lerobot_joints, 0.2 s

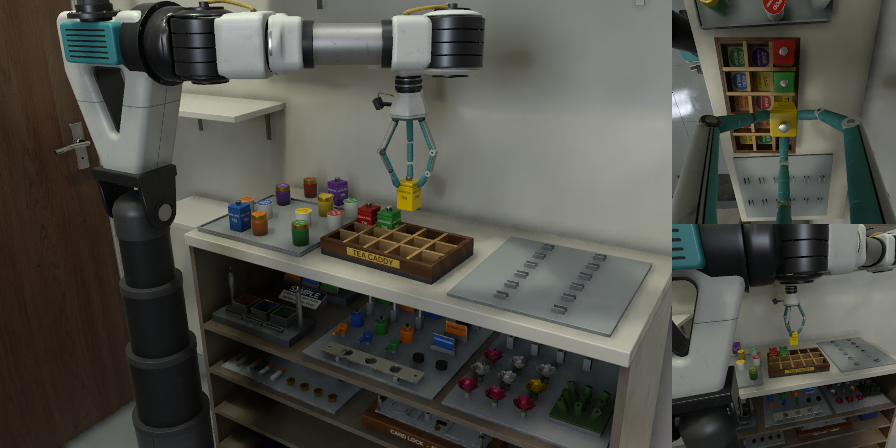R joints 88 65 -97 118 85 -84 89, 505 -318 161, 0 -1 -100, 82 -57 0, 43, tips 0 -29 199, 25 15 199, -22 13 199. Torso joints 500. Base. Camera -754 -974 604, 77 53 -36, 55 -83 -4
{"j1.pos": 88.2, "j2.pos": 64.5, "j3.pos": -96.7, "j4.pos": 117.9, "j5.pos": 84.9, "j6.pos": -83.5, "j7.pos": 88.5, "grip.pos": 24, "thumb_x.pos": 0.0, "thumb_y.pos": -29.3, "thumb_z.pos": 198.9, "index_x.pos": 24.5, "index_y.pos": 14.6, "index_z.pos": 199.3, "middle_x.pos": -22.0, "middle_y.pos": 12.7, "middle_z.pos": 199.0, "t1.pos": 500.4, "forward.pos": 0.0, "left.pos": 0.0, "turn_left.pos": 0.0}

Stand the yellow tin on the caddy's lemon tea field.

{"j1.pos": 87.1, "j2.pos": 64.8, "j3.pos": -97.0, "j4.pos": 117.8, "j5.pos": 84.2, "j6.pos": -82.1, "j7.pos": 88.3, "grip.pos": 16, "thumb_x.pos": 0.0, "thumb_y.pos": -22.0, "thumb_z.pos": 197.8, "index_x.pos": 15.2, "index_y.pos": 6.2, "index_z.pos": 196.4, "middle_x.pos": -16.4, "middle_y.pos": 8.9, "middle_z.pos": 197.6, "t1.pos": 500.4, "forward.pos": 0.0, "left.pos": 0.1, "turn_left.pos": 0.0}
